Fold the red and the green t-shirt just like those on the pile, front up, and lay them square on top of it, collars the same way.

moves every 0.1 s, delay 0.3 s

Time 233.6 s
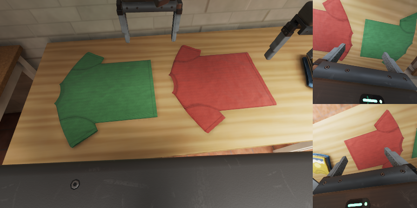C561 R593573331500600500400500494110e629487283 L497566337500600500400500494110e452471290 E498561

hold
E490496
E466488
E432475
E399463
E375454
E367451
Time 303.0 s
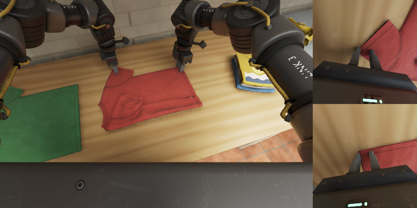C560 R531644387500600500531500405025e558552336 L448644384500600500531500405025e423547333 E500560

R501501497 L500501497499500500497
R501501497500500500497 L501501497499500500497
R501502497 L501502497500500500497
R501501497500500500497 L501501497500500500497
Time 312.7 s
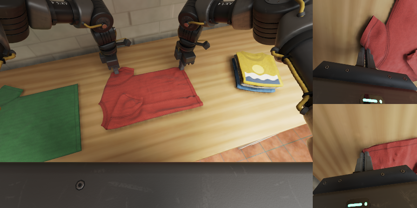C560 R532639384498600507531508405003e570545336 L451638376499600505531505405004e416541331 E500560

R501492494506500502500 L504478486506500502500
R502493493505500501500 L505480484506500502500
R502494492505500501500 L506482482507500502500
R503495491505500502500 L507484479507500502500
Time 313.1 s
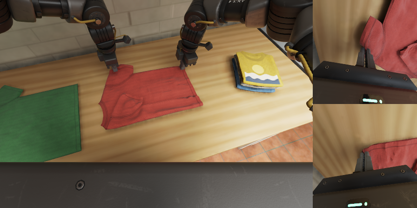C560 R532636382495599514531515406003e578542335 L452630372496599513531514406004e411535329 E500560

R503496490506500502500 L508485477506500502500
R504496489506500502500 L508488476506500503500
R504497489505500502500 L508490476506500503500
R504498489505500502500 L508493474507500502500e511488500
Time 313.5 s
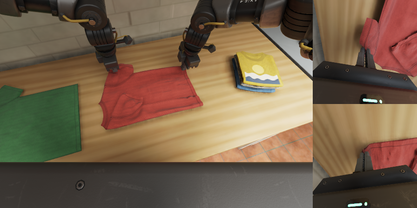C560 R534634378493597522531523408002e586541334 L455623364493597523530524408004e410529327 E500560

R503499489505500502500 L509495474507500502500e517483500
R503500488506500502500 L509498473507500502500e524482501
R503500488506500502500 L508500473506500502500e527488502
R504502489505500501500 L508503474506500502500e530493503
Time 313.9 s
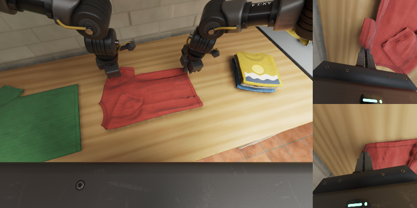C560 R535633374490595529530531410002e593540332 L459620354490594532530533410004e414524327 E500560

R504503489505500501500 L508506475506500502500e538494503
R503504490505500502500 L508508476506500502500e546494502
R503504490506500502500 L508510476506500502500e551498501
R504505490506500502500 L508513478507499503500e559502500
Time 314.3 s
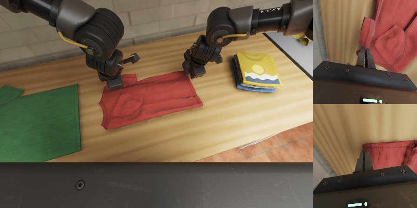C560 R536634370488593536529538412002e598541331 L462620343487591540528542414004e426520329 E500560

R503506490506500502500 L507515480507499503500e564505497
R502507492505500502500 L505516482507500503500e562512495
R502507493505500502500 L505517484506500502500e556521493
R501507495505500501500 L504519487506500502500
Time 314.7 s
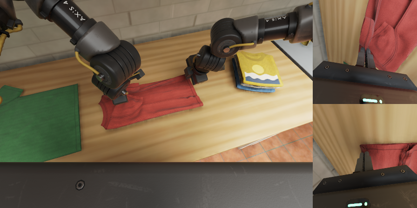C560 R538636366485589543528546416002e602544330 L465625335484586548527551418004e448520329 E500560

R501507496505500501500 L503519490507500502500
R501507497505500501500 L502518492506500502500
R501505498505500502500 L502516495505500501500
R501505498 L501513498504500501500
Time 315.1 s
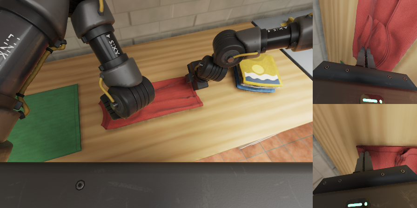C560 R538639364484586549527552419002e604548329 L467633329482581555525558423004e469530327 E500560

R500504499503500501500 L500510499503500501500
L500507501502500501500
R500502500 L500505501
hold
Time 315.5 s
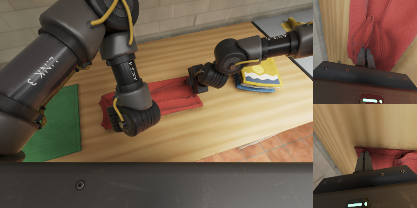C560 R539641363482583554526556422002e607551328 L467638328480578560524563426004e478539324 E500560

hold
hold
hold
hold
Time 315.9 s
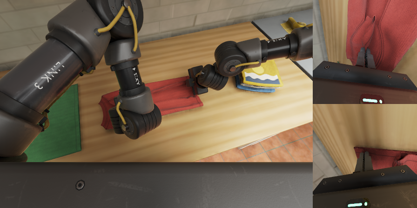C560 R539641363482582554526557422003e607552328 L467639328480577560524564427004e479540324 E500560

L500500498
R500500499499500500500 L501500496499500499500
R500500499498500499500 L501500495496500499500
R500500498497501499500 L501500495493500498500
R500500498497501499500 L501501495492500498500
R500500498496500499500 L501501494492500497500
R500500498496500499500 L502501493491500497500
